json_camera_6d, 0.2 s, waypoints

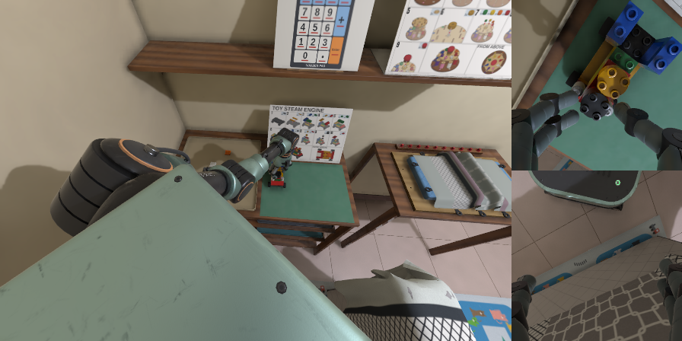R 275 777 678, 0 56 83, 48 -72 49, 126, tips 0 -75 146, 12 74 147, -12 74 147. L 115 11 931, -4 57 82, 88 -38 30, 37, tips 0 27 145, 12 -28 146, -12 -26 146. Base. Head 44 56. Camera 1685, 0 -56 -83
{"right": {"position": [0.275, 0.777, 0.678], "rotation": [-0.875, -0.399, 0.276, 0.485, -0.725, 0.490], "gripper": 0.126, "thumb": [0.000, -0.075, 0.146], "index": [0.012, 0.074, 0.147], "middle": [-0.012, 0.074, 0.147]}, "left": {"position": [0.115, 0.011, 0.931], "rotation": [-0.482, -0.728, 0.487, 0.875, -0.376, 0.305], "gripper": 0.037, "thumb": [0.000, 0.027, 0.145], "index": [0.012, -0.028, 0.146], "middle": [-0.012, -0.026, 0.146]}, "base": [0.000, 0.000, 0.000], "head": [0.766, 0.975]}

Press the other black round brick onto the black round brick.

{"right": {"position": [0.275, 0.777, 0.678], "rotation": [-0.875, -0.398, 0.277, 0.485, -0.725, 0.489], "gripper": 0.126, "thumb": [0.000, -0.075, 0.146], "index": [0.012, 0.074, 0.147], "middle": [-0.012, 0.074, 0.147]}, "left": {"position": [0.096, 0.002, 0.909], "rotation": [-0.467, -0.735, 0.492, 0.883, -0.362, 0.297], "gripper": 0.040, "thumb": [0.000, 0.029, 0.145], "index": [0.012, -0.029, 0.146], "middle": [-0.012, -0.028, 0.146]}, "base": [0.000, 0.000, 0.000], "head": [0.764, 0.975]}
